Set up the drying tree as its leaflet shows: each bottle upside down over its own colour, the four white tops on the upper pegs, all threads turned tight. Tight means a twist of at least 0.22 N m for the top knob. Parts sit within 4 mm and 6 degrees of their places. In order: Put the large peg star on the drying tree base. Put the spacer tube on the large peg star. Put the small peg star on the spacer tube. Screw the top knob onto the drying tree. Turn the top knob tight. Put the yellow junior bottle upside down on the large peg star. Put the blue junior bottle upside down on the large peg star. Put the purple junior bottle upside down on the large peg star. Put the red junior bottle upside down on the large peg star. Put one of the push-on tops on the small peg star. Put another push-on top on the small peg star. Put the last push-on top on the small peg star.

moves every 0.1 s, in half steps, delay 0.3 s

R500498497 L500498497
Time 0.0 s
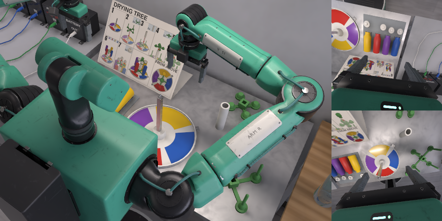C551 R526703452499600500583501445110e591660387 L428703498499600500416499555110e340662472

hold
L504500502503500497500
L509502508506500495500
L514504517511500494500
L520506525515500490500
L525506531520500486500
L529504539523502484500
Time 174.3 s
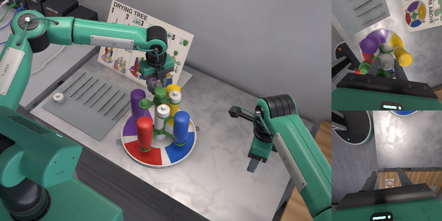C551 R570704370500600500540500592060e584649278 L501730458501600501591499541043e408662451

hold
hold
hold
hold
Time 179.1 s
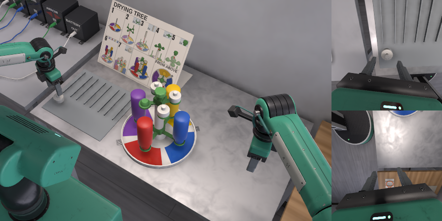C551 R570704370500600500540500592060e584648279 L396769488501600499570499429062e324687434

L503554498
L499534498
L499514498
hold
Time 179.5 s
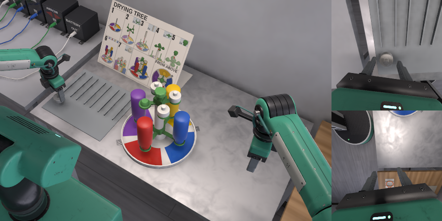C551 R570704370500600500540500592060e584649279 L397780488499600500569500428062e328687436

L501498497
L501498497500500500460
L499498498500500500460
L499498498500500500460
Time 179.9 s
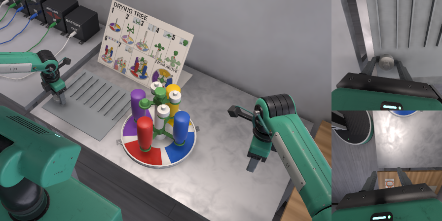C551 R570704370500600500540500592060e584649279 L397783488500600500569501428062e329689437

L499498498500500500490
L501498497500500500490
L501496497500500500490
hold
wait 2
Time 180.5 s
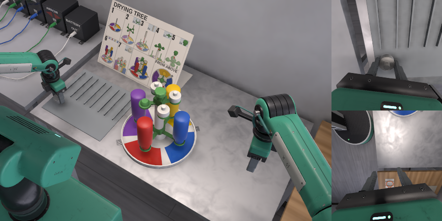C551 R570704370500600500540500592060e584649279 L397783488500600500569500428042e329689437

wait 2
L499486498
L501470497
L508448493
L518434487
L542432476
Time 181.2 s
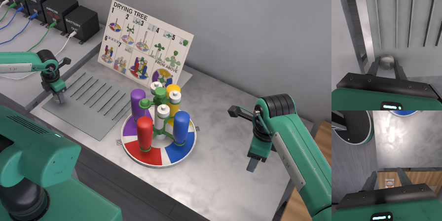C551 R570704370500600500540500592060e584649279 L397782488500600500569500428042e328689437

L565436465e526476518
L580440459
L584444457
L585446455
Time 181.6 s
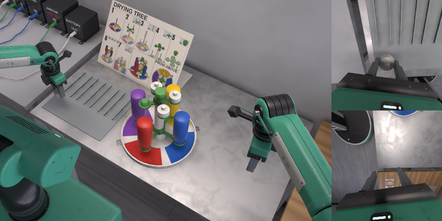C551 R570704370500600500540500592060e584649279 L404768484500600500570500428042e329685437

L585446455499500498500
L585446455
L583446456e561468527
L583446456
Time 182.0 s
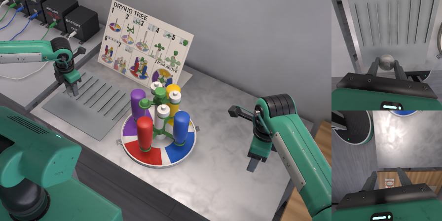C551 R570704370500600500540500592060e584649279 L419758477499600501570501428042e336681441

L583446456
L583446456
L583446456
L581448457
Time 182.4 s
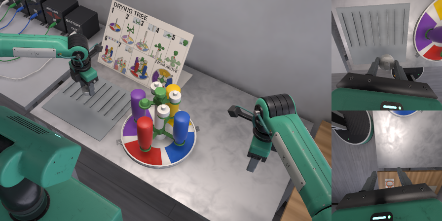C551 R570704370500600500540500592060e584649279 L437747468500600501570501428042e348675447

L583446456499500498500e583464513
L583444456
L583446456
L583448456
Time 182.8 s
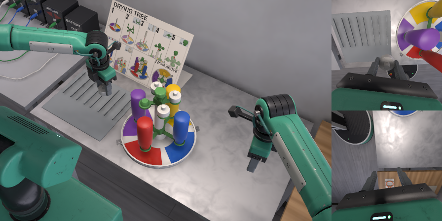C551 R570704370500600500540500592060e584649278 L455736459500600501570501428042e363669451

L583448456
L577458457
L571472460e577478491
L551492472497500499500
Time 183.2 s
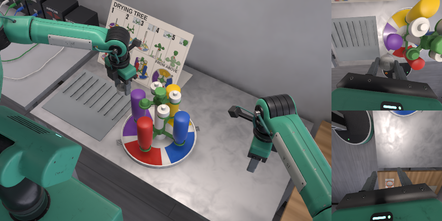C551 R570704370500600500540500592060e584648278 L474724450500600501570501428042e380662453

L530508483
L514516492
L503514498
L497510499
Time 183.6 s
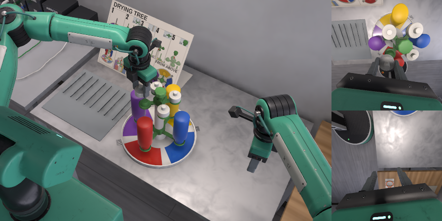C551 R570705370500600500540500592060e584649278 L489718442500600500570501428042e396657451

L497506499
L497502499
hold
hold
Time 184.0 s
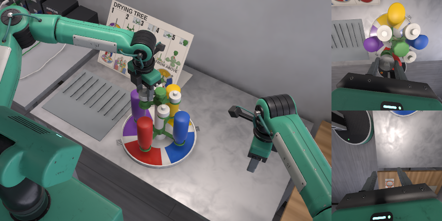C551 R570704370500600500540500592060e584649278 L491722441500600500570500428042e398659451

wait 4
L496500500
L494500501
hold
hold
hold
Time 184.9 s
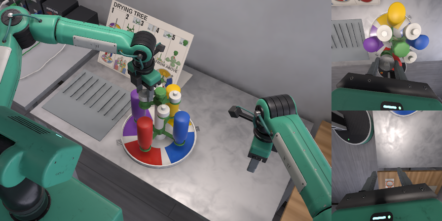C551 R570704370500600500540500592060e584649278 L491722442500600500570500428042e398659452

L498508497502500499500
L498520497
L497526499502500499500
L498526501
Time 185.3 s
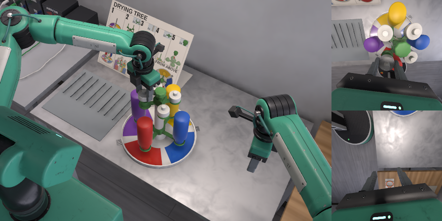C551 R570704370500600500540500592060e584649278 L491722442500600500570500428042e398659452

L497524499
L497520499
L497512499
L497502499
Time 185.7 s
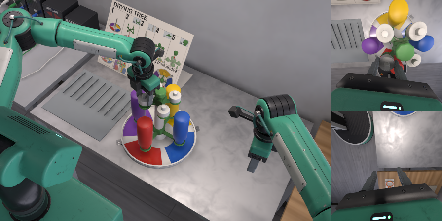C551 R570704370500600500540500592060e584649278 L491729441500600501570500428042e398662452

hold
hold
L497500499500500500516
hold
hold
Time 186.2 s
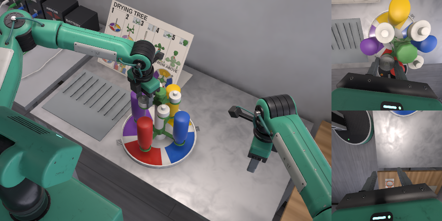C551 R570704370500600500540500592060e584649278 L491730441500600501570500428042e398663453

hold
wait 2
L497486499
L497472499
L497454499
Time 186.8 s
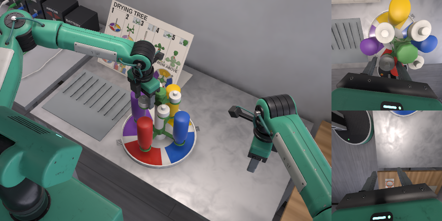C551 R570704370500600500540500592060e584649278 L490730441500600501570501428058e398663453

L495440498
L480440505
L460448511e463476496
L435460518
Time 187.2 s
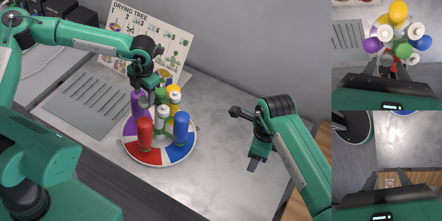C551 R570704370500600500540500592060e584649278 L490722442500600501570500428058e397659452

L413466524
L403474527
L401474528
L404476529
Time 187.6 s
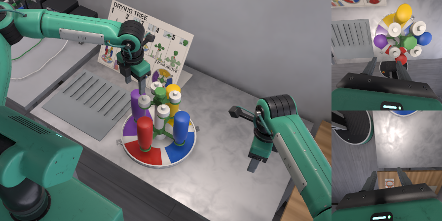C551 R570704370500600500540500592060e584649278 L478713445501600501570500428058e384656451

L406476528e413506485
L411478525e418506482
L420480522
L443486516
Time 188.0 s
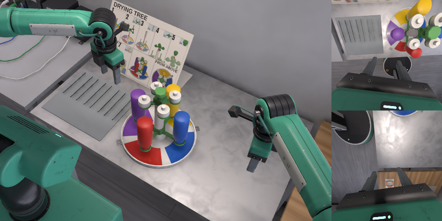C551 R570704370500600500540500592060e584649278 L460708451501600501570500428058e369657449

L464490509
L484494504
hold
L499498498
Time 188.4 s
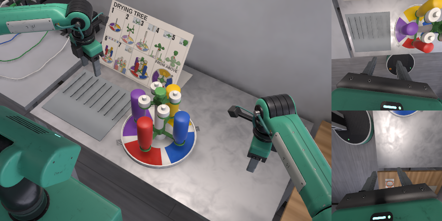C551 R570704370500600500540500592060e584648278 L445704455501600500570500428058e352660445

hold
hold
hold
hold
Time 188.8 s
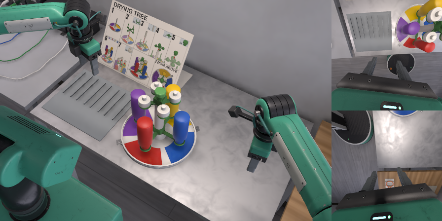C551 R570704370500600500540500592060e584648279 L444704455500600501570500428058e352660445

hold
hold
hold
hold
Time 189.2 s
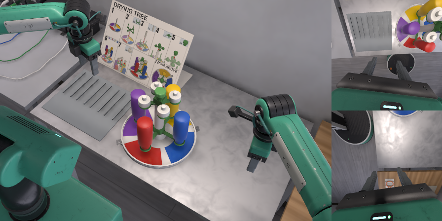C551 R570704370500600500540500592060e584648279 L444704455500600501570500428058e352660445

hold
hold
hold
hold
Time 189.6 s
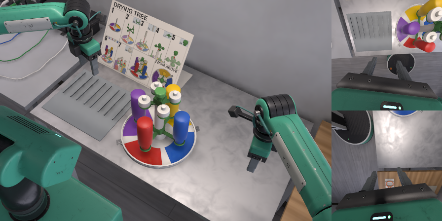C551 R570704370500600500540500592060e584648278 L444704455500600501570500428058e352660445

done
